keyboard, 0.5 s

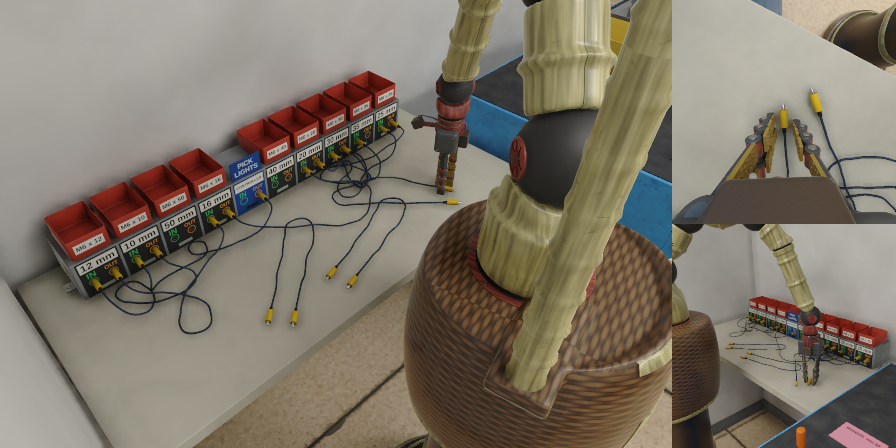R 263 862 1092, 2 100 0, -36 0 -93, 26. Base. Camera 883, -1 68 74, 100 2 0

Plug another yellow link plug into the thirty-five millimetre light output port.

> x26
